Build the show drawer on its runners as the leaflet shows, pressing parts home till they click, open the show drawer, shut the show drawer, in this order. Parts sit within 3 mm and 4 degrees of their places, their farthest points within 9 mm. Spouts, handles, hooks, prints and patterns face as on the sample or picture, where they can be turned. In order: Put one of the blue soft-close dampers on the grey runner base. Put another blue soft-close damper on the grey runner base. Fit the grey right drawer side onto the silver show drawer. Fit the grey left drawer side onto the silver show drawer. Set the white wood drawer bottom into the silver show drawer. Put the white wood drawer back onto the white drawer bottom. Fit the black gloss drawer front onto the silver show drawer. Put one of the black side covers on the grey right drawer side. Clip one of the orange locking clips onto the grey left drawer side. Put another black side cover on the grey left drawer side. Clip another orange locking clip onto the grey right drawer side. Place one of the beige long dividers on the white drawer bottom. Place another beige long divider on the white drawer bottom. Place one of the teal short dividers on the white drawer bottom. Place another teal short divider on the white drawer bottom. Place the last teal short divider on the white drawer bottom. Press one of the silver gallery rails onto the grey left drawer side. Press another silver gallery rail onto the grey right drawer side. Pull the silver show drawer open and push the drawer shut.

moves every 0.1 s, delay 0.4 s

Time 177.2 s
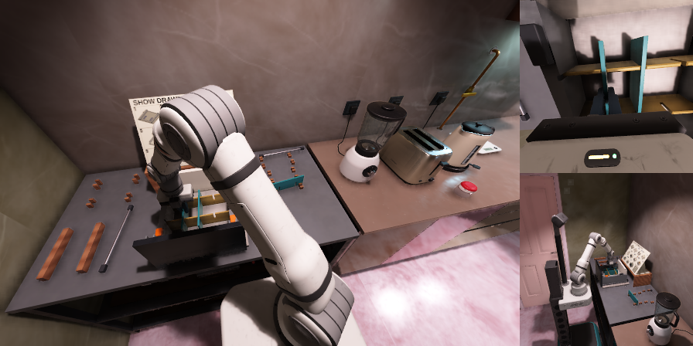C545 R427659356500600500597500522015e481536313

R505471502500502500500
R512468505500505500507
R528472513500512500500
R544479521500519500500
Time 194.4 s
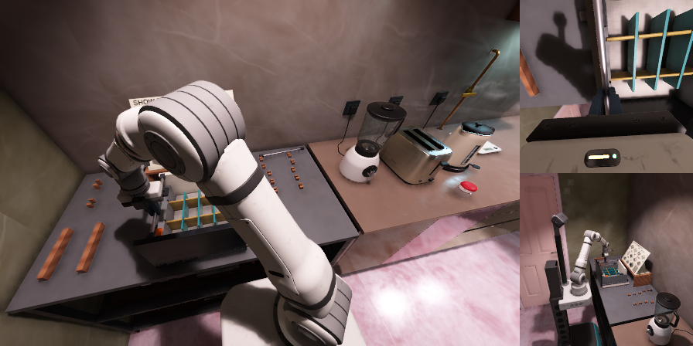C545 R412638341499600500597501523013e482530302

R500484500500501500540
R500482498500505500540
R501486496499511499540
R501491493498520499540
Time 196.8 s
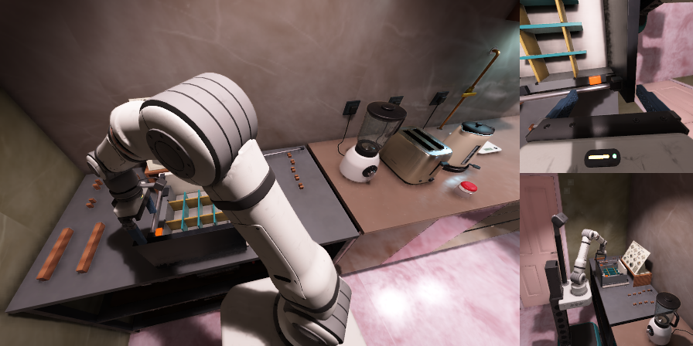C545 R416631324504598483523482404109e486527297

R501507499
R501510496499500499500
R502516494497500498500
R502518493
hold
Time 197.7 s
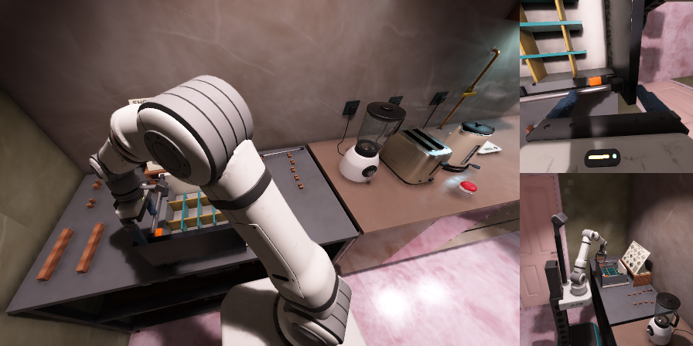C545 R415633324504598482524482405109e484528298

R501491502500500500460
R504482504500501500460
R515475515501500500460
R527473527502499500460
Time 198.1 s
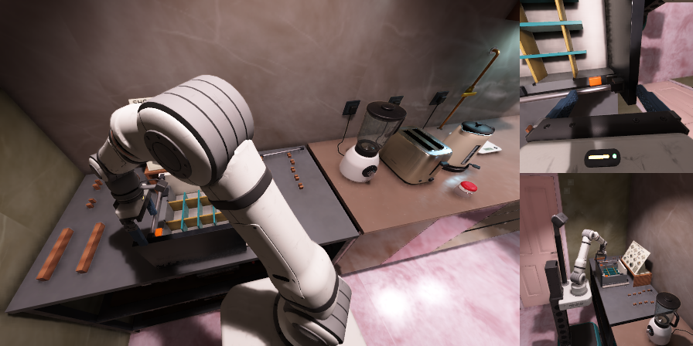C545 R416633324504598482524482405109e486527298

R538477537503499501460
R543482542503500501460
R545487543503499500460
R546490545503499500466
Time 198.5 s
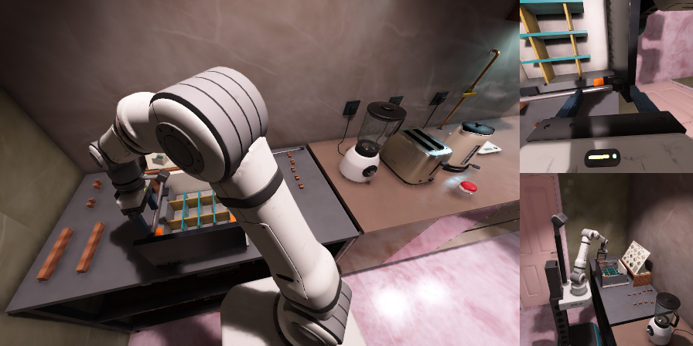C545 R422624331504599484524483404078e492524298

R546492545503499500500
R546494545503499500500
R545497546503499500500
R545499547504499500500
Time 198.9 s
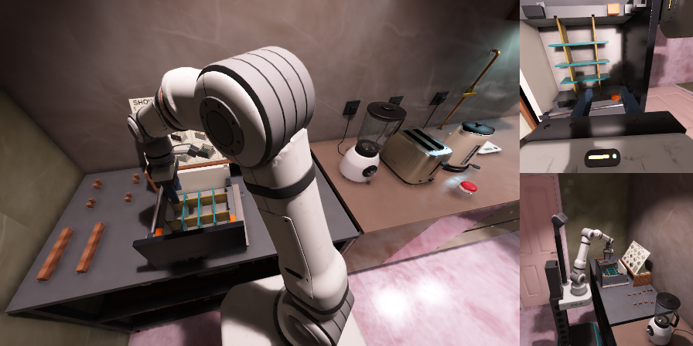C545 R441617349503599488525488404042e503520300

R545500547504499500500
R544501547504499500500
R543504549504499499500
R542506550504499499500
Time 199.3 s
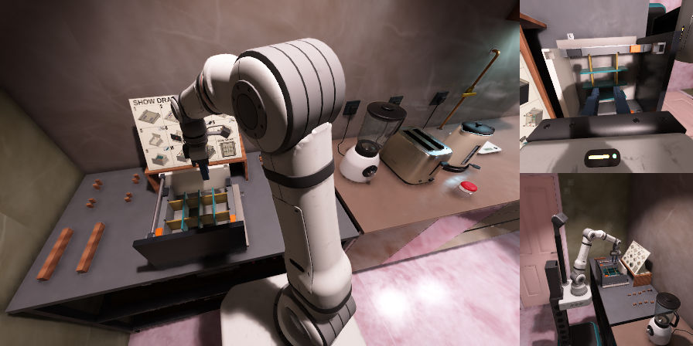C545 R460615369502600492526492404026e510520304

R541508550504499499500
R540510550504499499500
R539512551504499499500
R538514552504499499500
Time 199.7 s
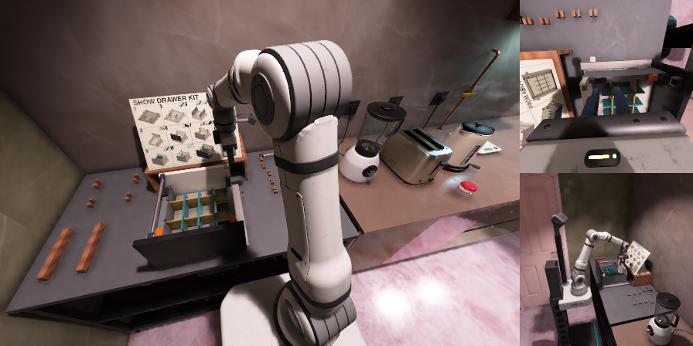C545 R478617390502600497528497404026e514522313

R536517551504499499500
R534520551504499499500
R531523552504499498500
R529526553505499498500
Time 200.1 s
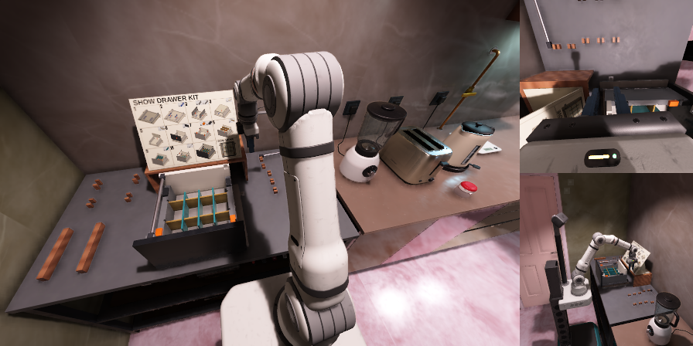C545 R495621412503600502529501404026e517529326

R527530552505499498500
R525533551505499498500
R521537550505499497500
R517541548505500497500
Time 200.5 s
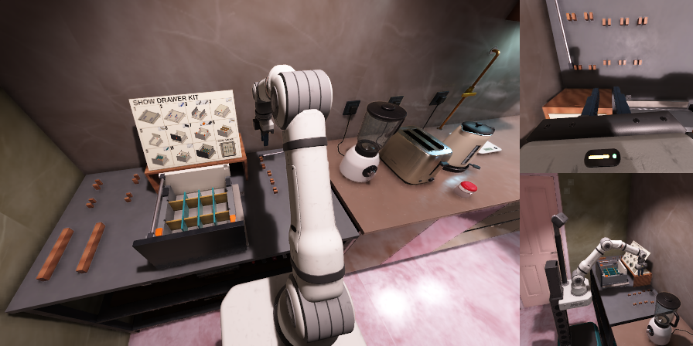C545 R508631434505600507530506405026e520540342

R513545545504500498500
R511548541504499498500
R507551535504499498500
R504549527503500498500
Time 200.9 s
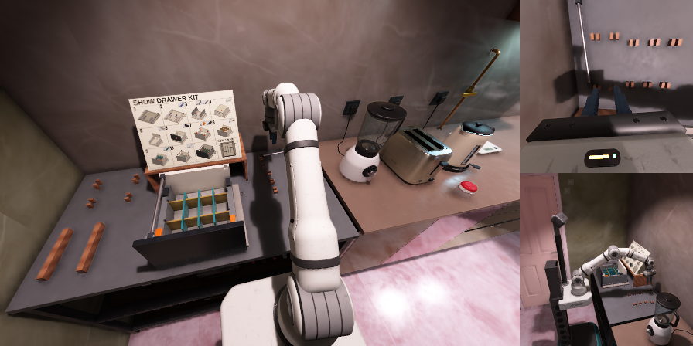C545 R519648457508599514531511406026e523559358

R502538517
R501526509
R500512503
R500504501501500500500
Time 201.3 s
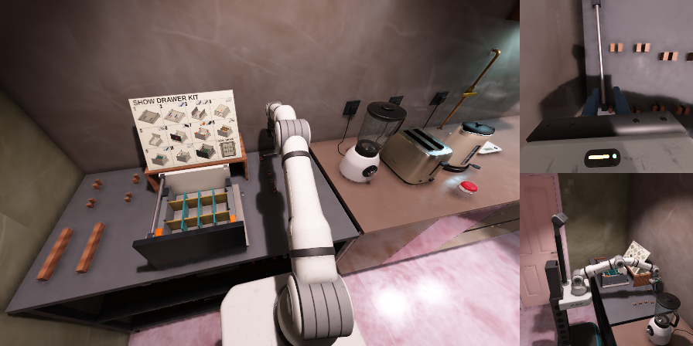C545 R522667469510598517532513406026e524583370

hold
hold
R500508501
R501517502
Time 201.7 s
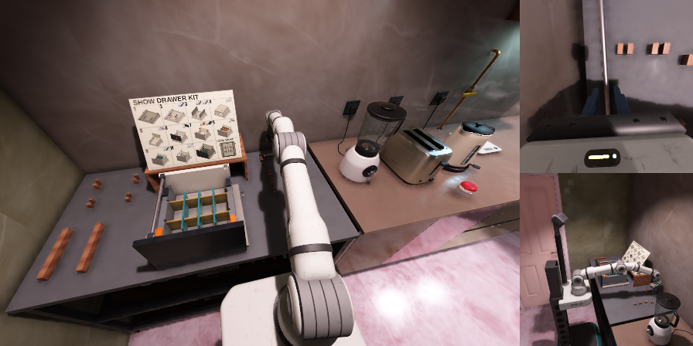C545 R522674472511598518532514406026e524591372

R502520503
R502516503
R501508501
hold
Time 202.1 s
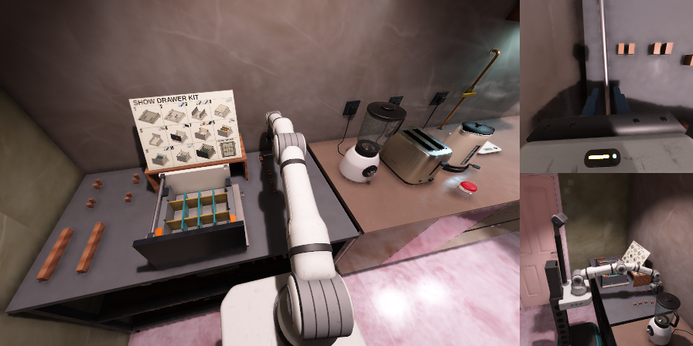C545 R523677472511598518532514406026e524593372

R500499500
R500500500500500500474
hold
hold
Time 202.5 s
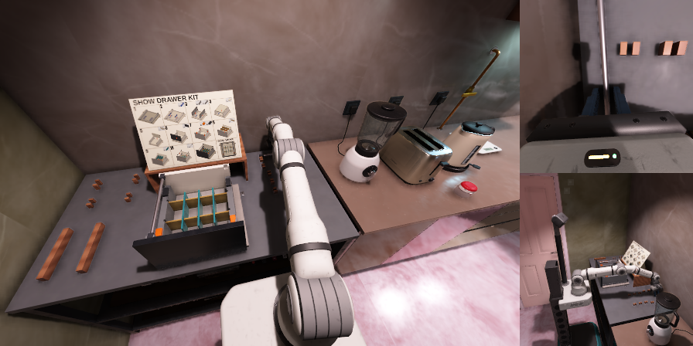C545 R523682473511598518532514406026e524597373

hold
hold
hold
hold
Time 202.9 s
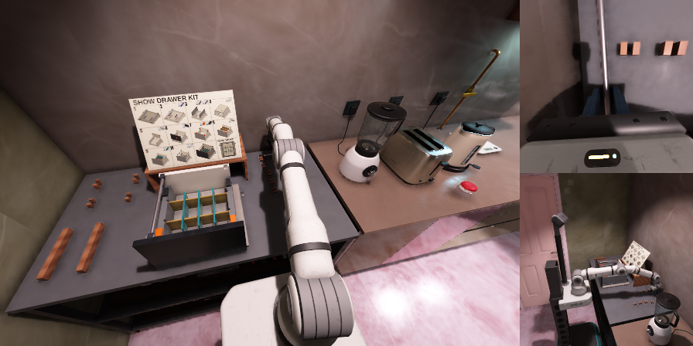C545 R523682473511598518532514406015e524598373

hold
R500489499
R500478497500499500500
R498469490500495500500
R495467480500491500500
R492467469500488500500
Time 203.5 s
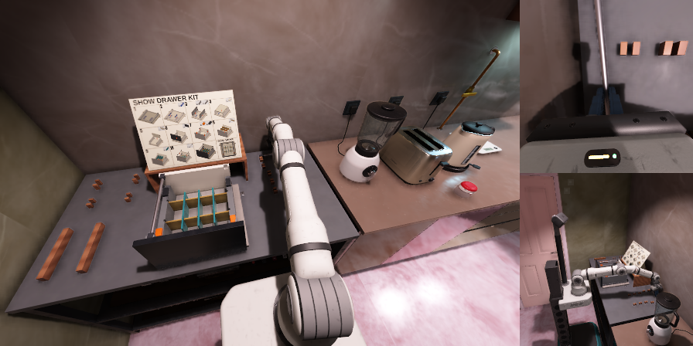C545 R523682473511598518532514406010e524597373

R489470460499486500500
R486473453498483500500
R484475447498481500500
R483476443499481500500
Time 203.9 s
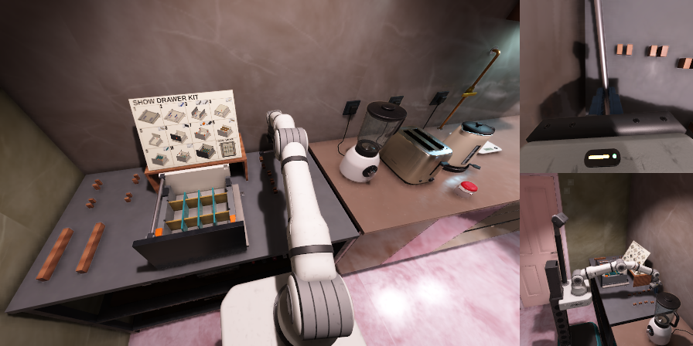C545 R522669467509598519541514410010e524576367

R482477442499481500500
R481479442499481500500
R479480442498481500500
R478480442498482500500
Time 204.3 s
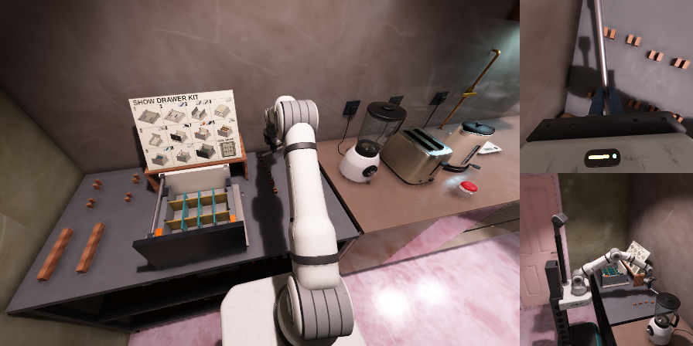C545 R516658447504598520562513423010e523551352

R478480442499482500500
R477480442499482501500
R476480442499482501500
R475480444499482500500
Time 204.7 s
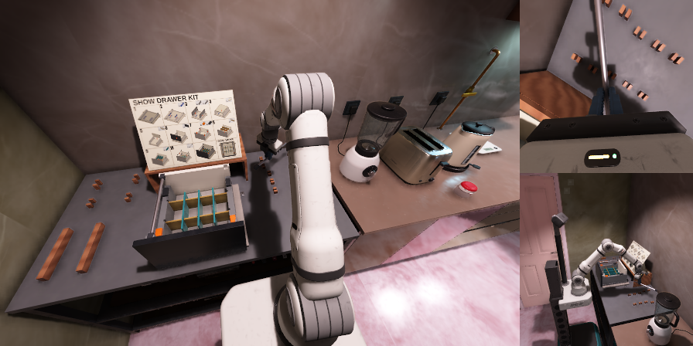C545 R508648422499598519581513443010e521533334

R474480444499482500500
R473481444499481501500
R472481445500481501500
R469481446500480501500
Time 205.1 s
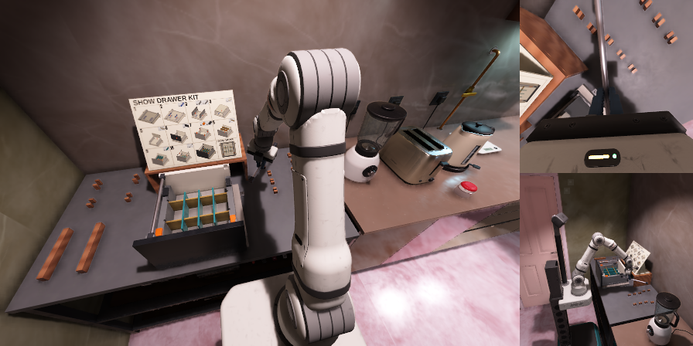C545 R499640398493598518593513466010e521522314

R467483448500479501500
R469489455500479500500
R472496465501481500500
R480505479500486501500
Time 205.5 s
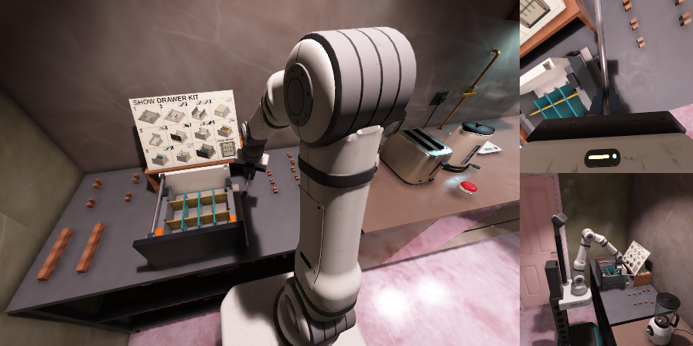C545 R487632374488598516599513493010e523515294

R489511491500492501500
R496509499
hold
R500500500
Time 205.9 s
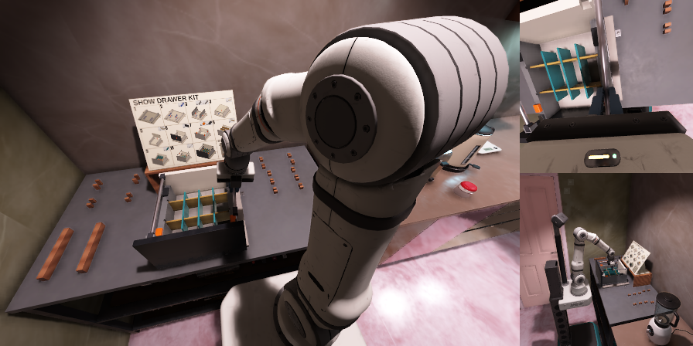C545 R475629356483598513596513523010e524514286

hold
hold
R499502500500501500500
R499505499501501500500
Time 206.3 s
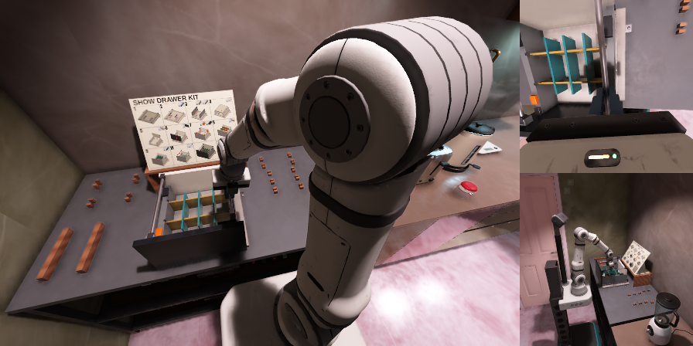C545 R474631355482598512596514526010e523514287

R500512499
R501515500
R501511500
R501505500
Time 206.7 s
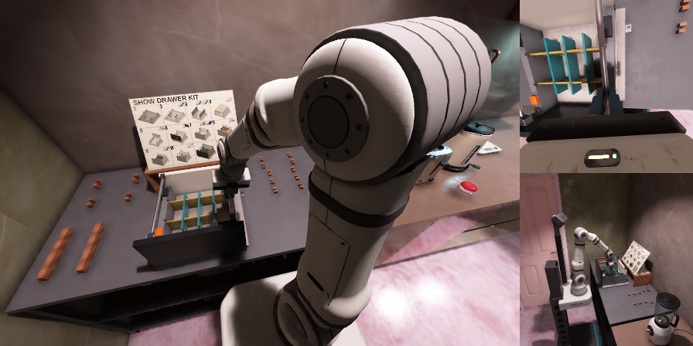C545 R474632355483598513596514525010e523514288

hold
hold
R499502500
R498502500
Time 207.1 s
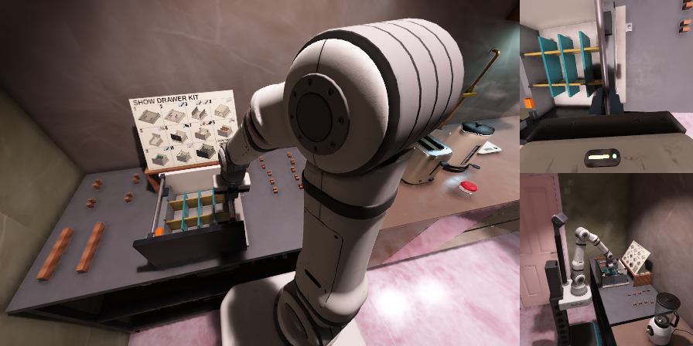C545 R474636355482597514596514525010e521515290

R499502499
R501502498
R502502499
R503502501
R502502503
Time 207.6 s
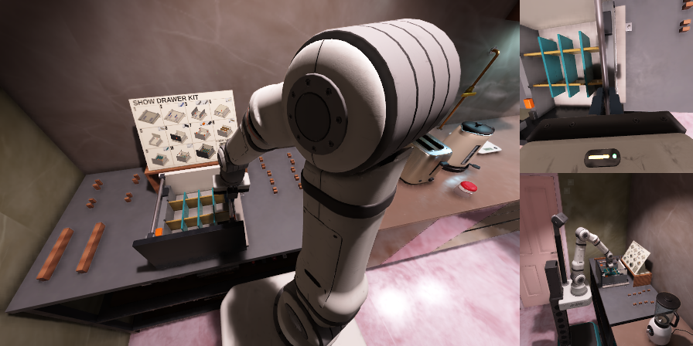C545 R473636355483597514596514525010e521515290

R500502503
hold
R499500499
hold
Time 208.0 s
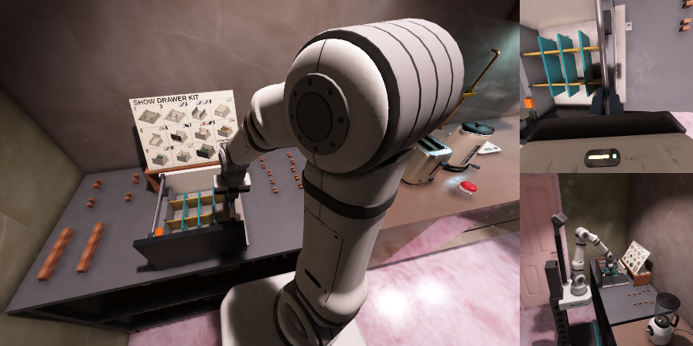C545 R474637355482598513596514524010e521515291

hold
hold
R499503500
R499506500
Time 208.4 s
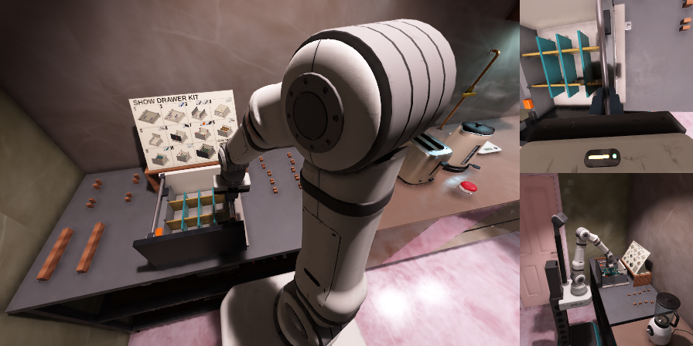C545 R474637355483598513596514524010e521515290

R499507501
R499507501
R499509501
R499510501
hold
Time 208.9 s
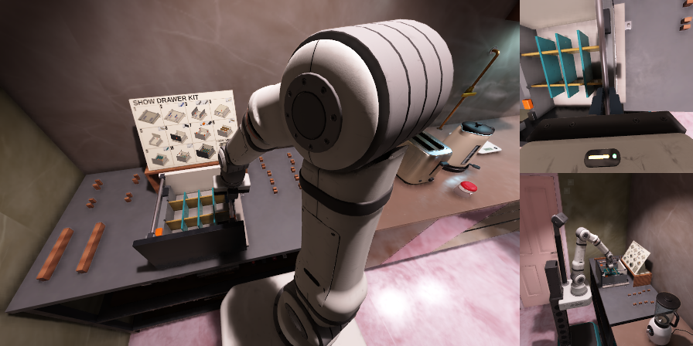C545 R474638355483598513596514524010e520515291

hold
R499505501
R499501501499499499510
R499500500499499499509
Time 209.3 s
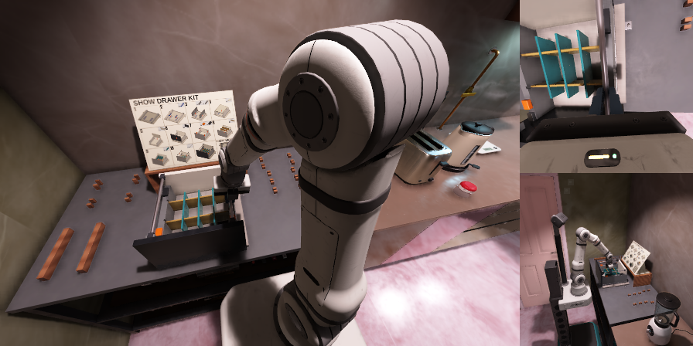C545 R474638355482597514596514524010e520515292

hold
hold
R500498500
R500493501
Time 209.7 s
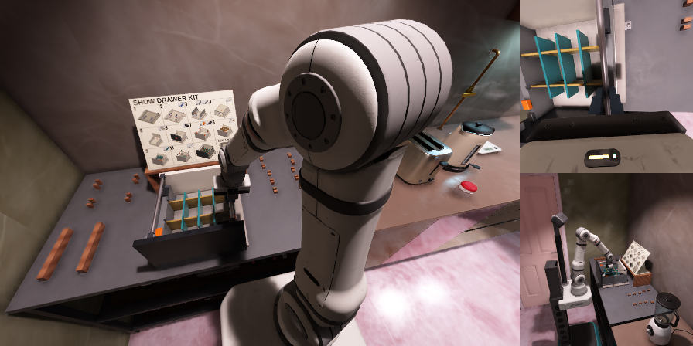C545 R474638355483598513596513524020e521515291

R500485500
R501472500
R501461500500500500517
R500457500
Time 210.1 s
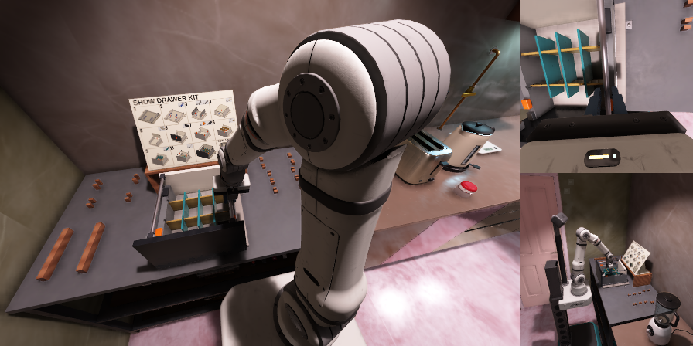C545 R474636355483598513596513525019e521515290

R500461499
R500472500500500500500
R500483500
R500493501
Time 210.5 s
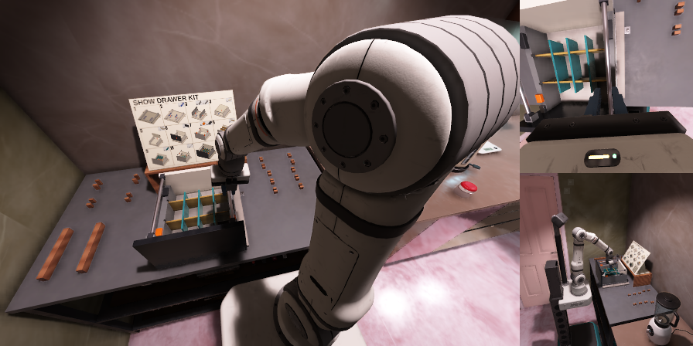C545 R474622355483598513596514525028e527513282

R500498500
hold
hold
B497500503
